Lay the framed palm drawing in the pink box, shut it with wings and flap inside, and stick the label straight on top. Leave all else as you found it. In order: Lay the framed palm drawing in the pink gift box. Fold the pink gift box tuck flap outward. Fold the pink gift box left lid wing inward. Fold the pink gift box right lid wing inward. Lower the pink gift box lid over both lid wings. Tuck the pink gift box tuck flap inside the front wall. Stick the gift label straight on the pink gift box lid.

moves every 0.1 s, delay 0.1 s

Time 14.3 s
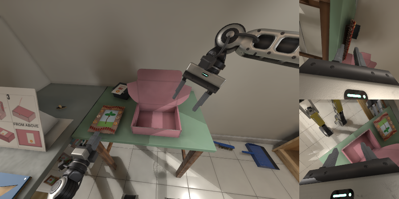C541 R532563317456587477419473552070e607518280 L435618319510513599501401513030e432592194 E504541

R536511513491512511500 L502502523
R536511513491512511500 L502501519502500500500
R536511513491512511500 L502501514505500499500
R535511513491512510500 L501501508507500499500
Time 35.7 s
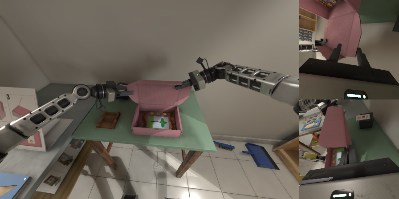C541 R534576362412547507509502600003e599537289 L475578360578531553443501582046e390568273 E504541

L519500481503504494500
L522500483503506495500
L525501487502508497500
L525501492501509498500
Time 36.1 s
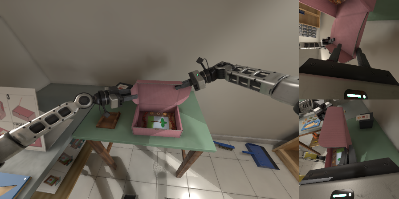C541 R534576362412547507509502600003e599537289 L482578352583523551448501585046e390571269 E504541

L515501498500509499500
L502501500500509500500
L486501503500511501500
L475501506499512501500
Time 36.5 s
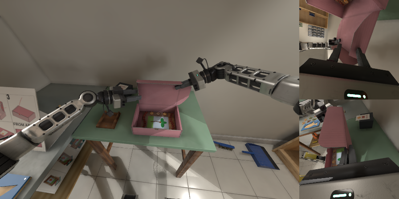C541 R534576362412547507509502600003e599537289 L486578351589521540459501591046e394575271 E504541

L467500510499513502500
L465500515499514503500
L468499521499515504500
L476500525499516504500
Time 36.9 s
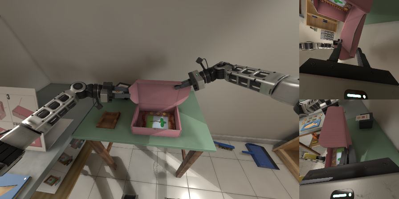C541 R534576362412547508510502600003e599537289 L473579356594525522477501597046e396574275 E504541

L489500526500515502500
L501501524500514500500
L514500515500513499500
L523500506500510497500
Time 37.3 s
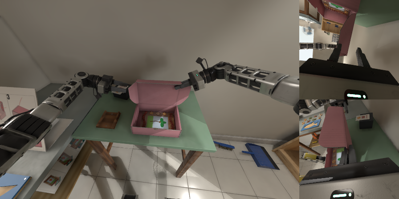C541 R534576362412547508510502600003e599537289 L469579366597526500499501600046e409567292 E504541

L528501496500507496500
L530501490499505496500
L531500489
L530500492500501499500
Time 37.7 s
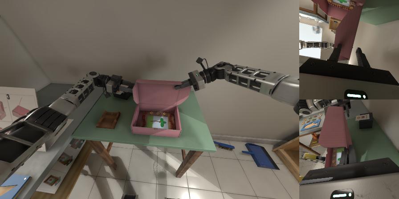C541 R534576362412547508510502599003e599537289 L481579364597521490510502600046e419565298 E504541

L526500494
L522500497500500500490
L515500501
L508501504500500500487
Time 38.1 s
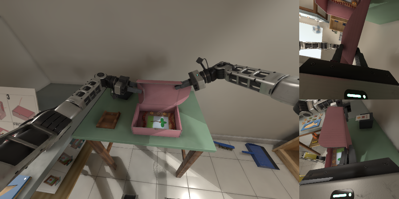C541 R534576362412547508510502600003e599537289 L491579362597521489510501599036e422569297 E504541

L503501506
L502500506500500500490
L501500505500499500477
L501500503
